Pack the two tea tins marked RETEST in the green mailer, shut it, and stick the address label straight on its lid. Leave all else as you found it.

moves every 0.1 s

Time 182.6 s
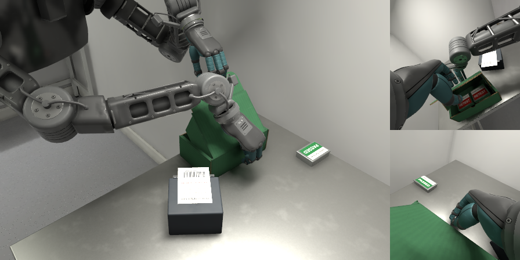C537 R537643415509596527576511436000t514543623i522552626m504551624r488551622e426598393 L510605445510599488439516578032t515477625i521430625m504430625r488429622e483618540

R497500503 L495521507494500495500t500494499i500503500m500502500
Rm500499500 L489526515488500491500t500499500i500501500m500501500
R499501501 L486530519485500489500t500495499i500503499m500502499r500505500e464525558
L486531518484500488500t500501500i500501500m500501500r500501500
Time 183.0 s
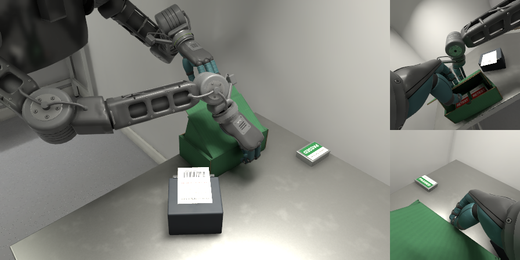C537 R537643415509596527576512436000t514543623i522552626m504551625r488551622e425598393 L506616450522593471443536573025t516472624i521432625m504432625r488433622e473627556

L489532515484500487500
L490533513484500488500
L490534512487500491500
L492533511490500493500
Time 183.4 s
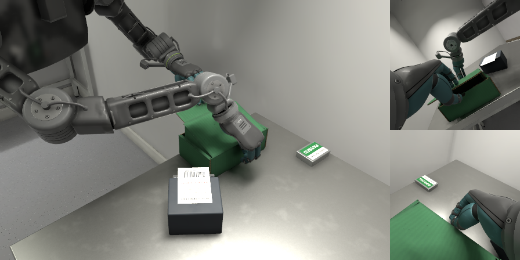C537 R537643415509596527576512436000t514543623i522552626m504551625r488551622e425598393 L502629455536581453450559564028t515474624i521432626m504431626r488432622e453633575

L494532508492499494500i500501500m499501500
L496531506492499494500r500503500
L499531503492500493500t500496499i500503499m500503499r500506500
L501529500491500493500t500493499i500504499
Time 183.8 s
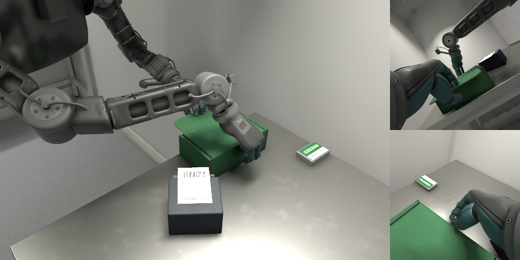C537 R537643415509596527576512436000t514543623i522552626m504551625r488551622e425598393 L501641457543571444457571556025t515472624i521434625m504432625r488436622e436637580

L504524497491499493500
L505520495492499494500
Ri499497499 L505513494494500495500t500498500i500503500m500503500
L504505495495500497500t500497499i500504499m500504499r500501500
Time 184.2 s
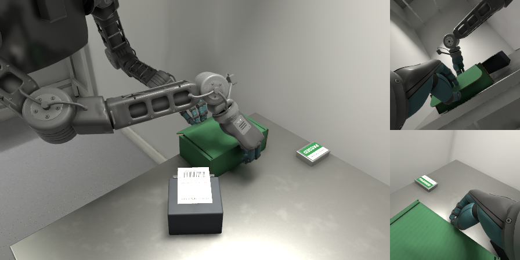C537 R537643415509596527576511436000t514543623i522552626m504551625r488551622e425598393 L502646455549559436464580547018t516467623i521435625m504433625r488438622e423642573

L504499497497499498500t500496499i500505499m500505499
L503495497498499498500t500495498i500505499r500502500
L504489496497500498500
L506483494495500497500t500497499i500502499
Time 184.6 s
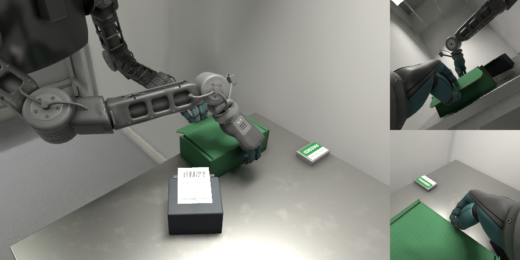C537 R537643414509596527576512435000t514545623i522552626m504551625r488551622e425598393 L503643454551555434467584543015t515468623i521440624m504437624r488440622e420643571

L508479491495500496500t501495499i500501500
Ri500497499 L510480489496499496500t501494499m500501500
L511483487496500497500t500495499i499503500
L511486486t500495499i499505499m500502500r499501500
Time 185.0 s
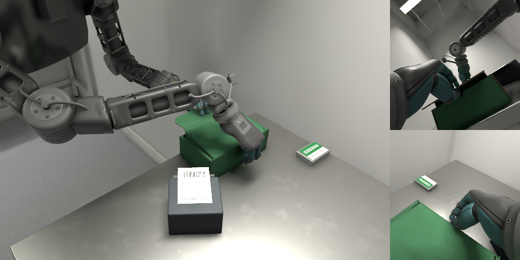C537 R537643415509596527576512436000t514544623i522552626m504551625r488551622e425598393 L507635449554548430471588538009t516463622i521441624m504438624r488440622e423645565

L512488485501500501500t500495499i500506499m500502500
Ri499497499 L511490485504500503500t500495499i500505499m500503500r500502500
L509494488509500507500t500498500i500502500r500502500
L505498492512500510500t499501501i500501500m500501500r500502500e547486511
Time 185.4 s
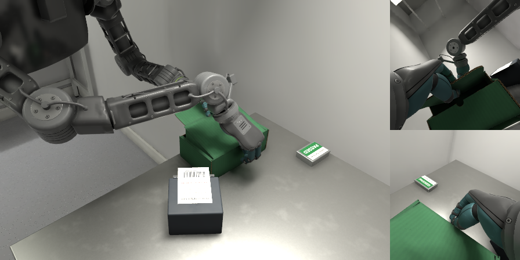C537 R537643415509596527576512436000t514544623i522552626m504551625r488551622e425598393 L511632444550557435465582545004t516460622i521443624m504441624r487442622e435644563

L503501496509500507500t499504501i500499500m500499500
L501502499504500503500t499504501i500499500
Lt500503501m500499501
L500502500501500501500t500502501i500499501m500499501
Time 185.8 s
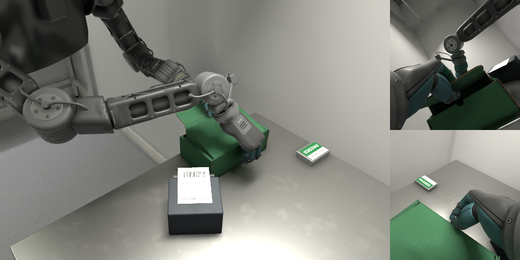C537 R537643415509596527576512436000t514544623i522553626m504551625r488551622e425598393 L511632443548562438462578549011t515466623i521441624m504439625r487442622e443641566

R499500501 L500502500r501500500
Ri500497499 Lt500501500
L500500499501500501500r500499500
L501490498504499504500r499500500
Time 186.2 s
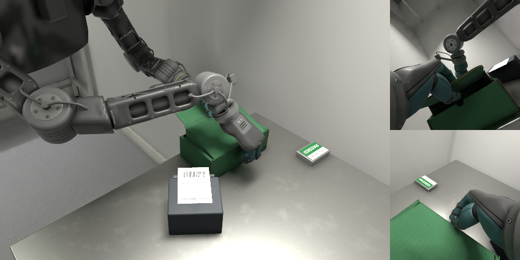C537 R537643415509596527576512436000t514544623i522553626m504551625r488551622e425598393 L511632443547564439461577550013t515467624i521440625m504439625r488441622e444641566

L500479499507499506500t500501500i500499500m500499500r499499500
L496472503509499507500t500503500i500497500m500496500r500497500
L491471510510500507500t500505500i500494500m500494500r500495500
L485476518509500507500t500506500i500494500m500494500r500491500
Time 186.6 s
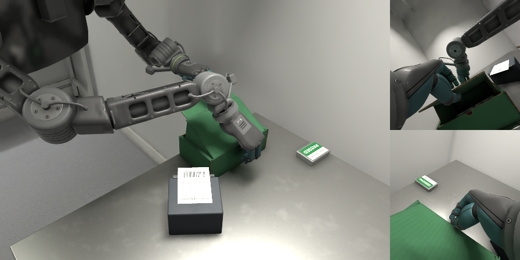C537 R537643415509596527576512436000t514543623i522552626m504551625r488551622e425598393 L510622445542574447454568558020t514470624i521436625m504435625r487438622e456635567

L482486523506500505500
L483506521503500503500i500498500
L486523517
L490532512499500499500t501500501
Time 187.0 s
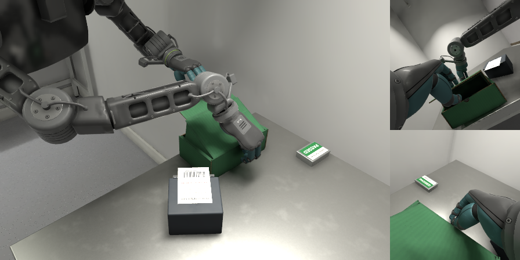C537 R537643415509596527576512436000t514543623i522552626m504551625r488551622e425598393 L503623454539579452451562561028t514474624i521432626m504431625r487431622e454632575

L492534510497500498500m500501500
L495535507496500497500
L497534505495500496500t500499500i500502500m500501500r501505500
L498533502495500496500i500501500m500502500r501501500
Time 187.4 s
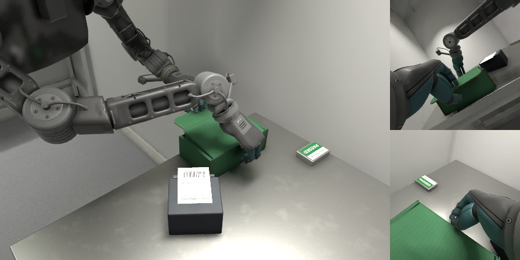C537 R537643415509596527576512436000t514543623i522552626m504551625r488551622e425598393 L500639457542573447454568557027t515474625i521433626m504431625r488434622e440635580

L499531501494500495500i500501500m500501500r500504500
L503527496495500496500t500494499i500503499m500502499r500504500
Ri499497499 L507524492497499497500t500492498i500504499m500503499
L509518489497499498500t501492498i500504499
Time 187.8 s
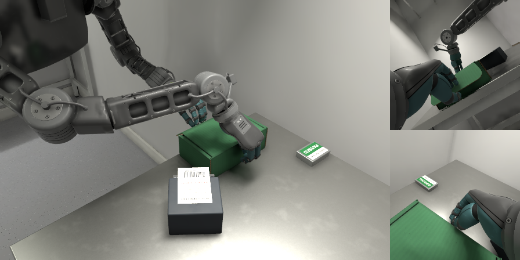C537 R537643415509596527576512436000t514543623i522552626m504551625r488551622e425598393 L501647455546567442458574553021t515469624i521434625m504432625r488437622e428640576

L509514489497500498500t501494498i500505499m500503499
L506510493t500495499
Lt500496499i500506499m500502500
L502506498501499500500t500496499i500506499
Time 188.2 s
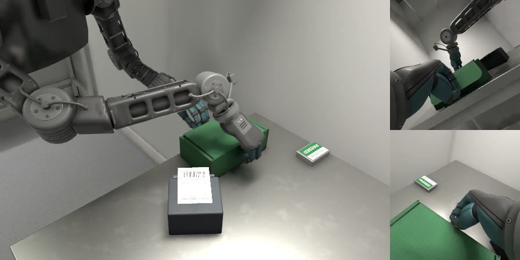C537 R537643415509596527576511436000t514544623i522552626m504551625r488551622e425598393 L503649453548563439461577550012t516462622i521435625m504435624r488438622e425642572

L502506498t500495499i500508499m500502500
Lt500495499m500502500
Ri500497499 Lt501495498i499507498m500503499
L501505499500499500500t500498500i499504499m500503500r500502500
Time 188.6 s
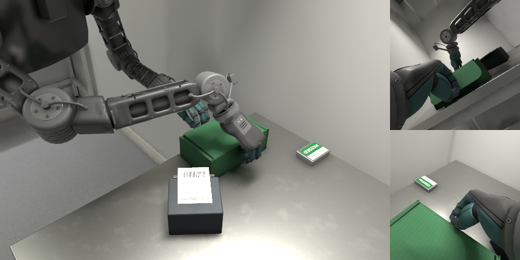C537 R537643415509596527576512436000t514544623i522552626m504551625r488551622e425598393 L503650453548563439461578549002t516456620i521442623m504437624r488438622e424643571

L500505502495499496500t500497499i500504499m500503500
L498504504491499493500t500501501i500501501m500501501r500503500
L499501502491499493500t500497499i500503499m500502500r500503500
L501496500492500493500t501496499i500505499m500502500
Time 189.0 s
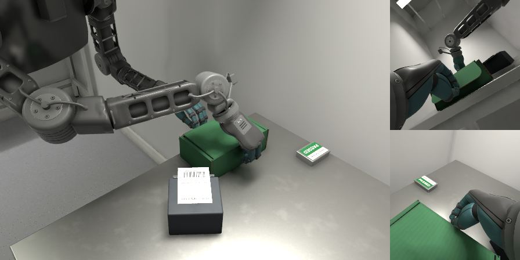C537 R537643415509596527576512436000t514544623i522552626m504551625r488551622e425598393 L503650453554551433468586540000t516455620i521444623m504441624r488441622e413645565

L502491498493500494500t501495499m500503500
L503487497495500496500t500501501i500500501m500500501
L504483495496499497500t500505502i500497501m500498501r500502500
Rm500499500 L507478494t500498500i500501500m500499500
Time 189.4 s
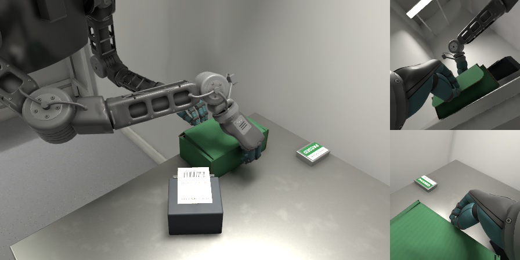C537 R537643415509596527576512436000t514545622i522553626m504551625r488551622e425598393 L504645452557543430473590534004t516461623i521444624m504441624r488443622e410646561

L508476492t501490496i500505498m500502499
Rt500499500 L510474489500500500500
Ri500497499 L512476486502501501500
L513478484503501503500t501494497i499503499
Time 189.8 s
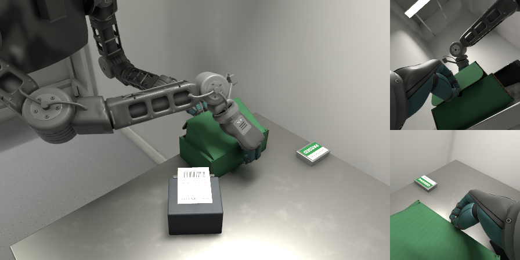C537 R537643415509596527576512436000t514544622i522553626m504552625r488551622e425598393 L507636448556545430472589535000t516457622i521446623m504443623r488444622e418646561

L514482483505500504500t500499500i500499501m500499501r500498500
L512487484508500506500t500509503i500493502m500495502r500494500e549493506
L509493488511500509500t500513503i500491502m500494502r500493500e557486513
L505497494512500509500i500490502m500494502
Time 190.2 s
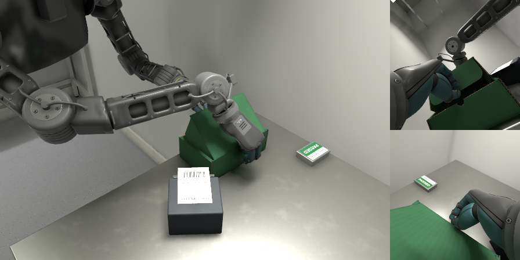C537 R537643415509596527576511436000t514544622i523552626m504551625r488551622e425598393 L511632443551559437463581546011t515466624i521441624m504440624r488438622e438643564

L502500498507500506500i500492502m500495502
Li500494501m500496501
Rt501500500 Li501495501m500496501
hold
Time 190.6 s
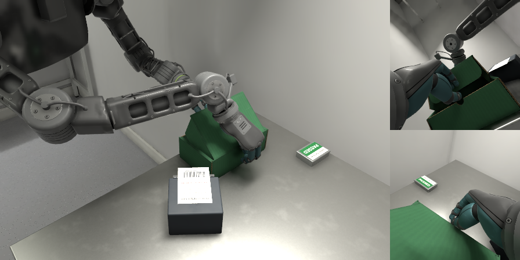C537 R537643415509596527576512436000t514544622i523552626m504551625r488551622e425598393 L511633443549563439461578549018t515469624i521436625m504436625r488437622e444641566

Ri499497499
L500501500501500501500t500503500i500494501m500495501r500497500
L497507501504499503500i500493501
R499497502 L495515502505499504500t500505500i500491500m500493500r500495500
